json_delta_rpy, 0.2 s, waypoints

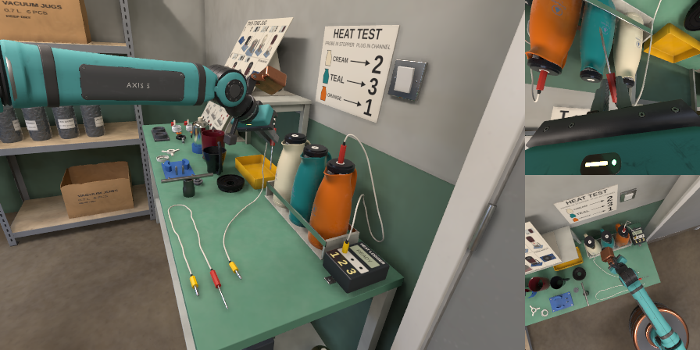R 901 -150 300, 73 -10 -68, -11 96 -26, 14. Camera 284 -610 552, 71 56 -43, 64 -77 5

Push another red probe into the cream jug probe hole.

{"arm": {"position": {"x": 25.8, "y": 17.0, "z": 40.0}, "rotation": {"roll": 5.5, "pitch": -9.7, "yaw": -7.5}, "grip": 0.00}}
